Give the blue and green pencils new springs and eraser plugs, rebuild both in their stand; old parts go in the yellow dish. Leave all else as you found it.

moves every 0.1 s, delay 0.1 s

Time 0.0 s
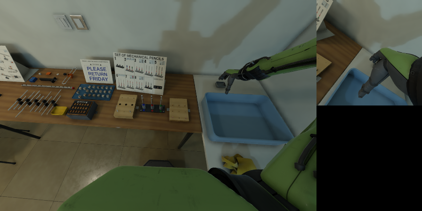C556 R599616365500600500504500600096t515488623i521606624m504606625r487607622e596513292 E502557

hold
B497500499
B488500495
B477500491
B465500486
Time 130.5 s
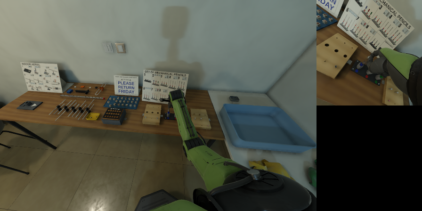C545 R523647383499599486512514598000t533579594i528610621m505540564r490537559e540618299 E483545

R494500494500497500500
R496500492
R498500491
R501500491
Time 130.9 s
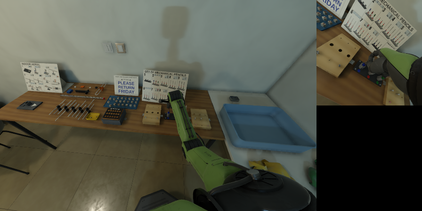C545 R521647382500599486508514599000t533579594i529610621m505540564r490537559e539619298 E483545

R504500492500501500500
R506500495500503500500
R506500497500503500500
R507500500500503500500
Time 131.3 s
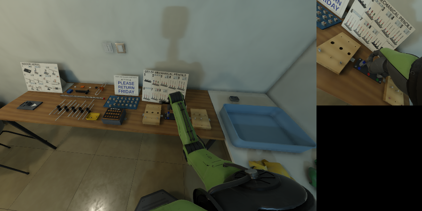C545 R522647378500599486510514599000t533579594i529610621m505540564r490537559e541621295 E483545

R508500503500504500500
R506500506
R503500508
R501500509
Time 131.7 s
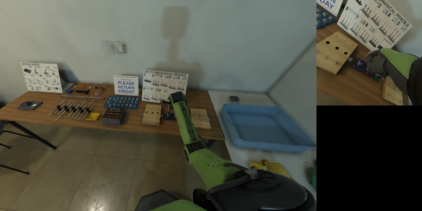C545 R524647379499599486514514598000t533579594i529610621m505540564r490537559e542621296 E483545

R500499508
R502497507500501500500
R505496506500503500500
R505497504
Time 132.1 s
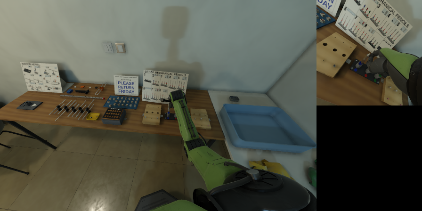C545 R525646383499599486515514598000t533579594i529610621m505540564r490537559e542619298 E483545

hold
hold
hold
hold
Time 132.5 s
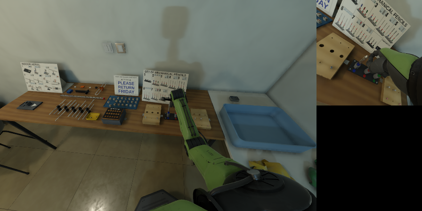C545 R526646384499599486517514598000t533579594i529610621m505540564r490537559e542618299 E483545

R500492500
R499484500
R499477500500501500500
R499476499
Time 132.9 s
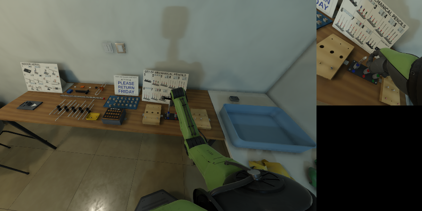C545 R526642384499599486517514598000t533579594i529610621m505540564r490537559e542617300 E483545

R500478500
R500482500
R500490500
hold
